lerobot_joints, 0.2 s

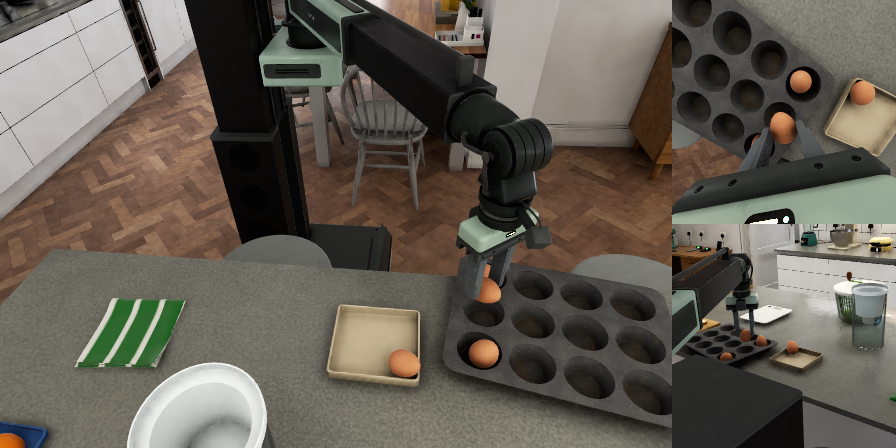R joints 61 367 0 -90 -8, 479 -777 1017, 0 0 -100, -80 -61 0, 40. Torso joints 773. Camera 347 -1276 1571, -16 74 -65, 99 16 -7
{"j1.pos": 61.1, "j2.pos": 366.8, "j3.pos": 0.0, "j4.pos": -89.9, "j5.pos": -8.3, "grip.pos": 37, "t1.pos": 773.4}

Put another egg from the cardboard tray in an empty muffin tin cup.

{"j1.pos": 60.7, "j2.pos": 368.1, "j3.pos": 0.3, "j4.pos": -90.1, "j5.pos": -8.2, "grip.pos": 35, "t1.pos": 773.4}
